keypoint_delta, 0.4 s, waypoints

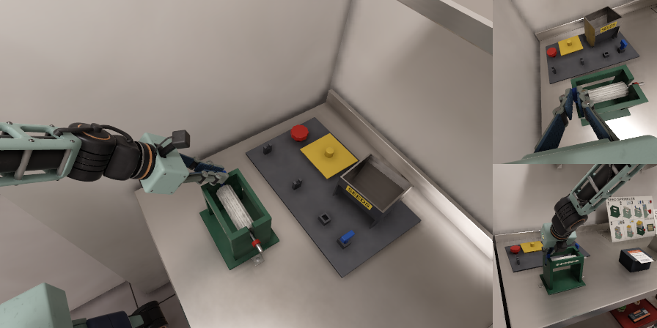R -82 555 356, 58 74 33, 49 0 -87, 11. Base. Camera 723, -3 83 56, 100 3 0

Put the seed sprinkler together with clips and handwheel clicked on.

R501495500503502491493502509
